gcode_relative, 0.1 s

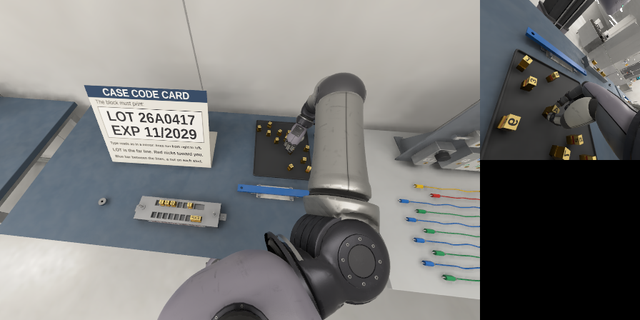R 396 -399 32, 0 0 -100, -40 91 0, 4, tips 12 27 105, 13 50 106, 6 37 62, -8 33 55. Base. Head -25 59. Camera 112 -31 645, 46 -21 -86, -42 -91 0

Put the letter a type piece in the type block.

G91 G1 X0.3 Y0.1 Z5.2 A0.0 B0.0 C0.0 S0.0
M100 (thumb) 0.4 2.3 -1.0
M100 (index) 0.5 -1.5 -0.3
M100 (middle) 0.0 -0.1 -1.5
M100 (ring) 0.0 0.0 -1.6
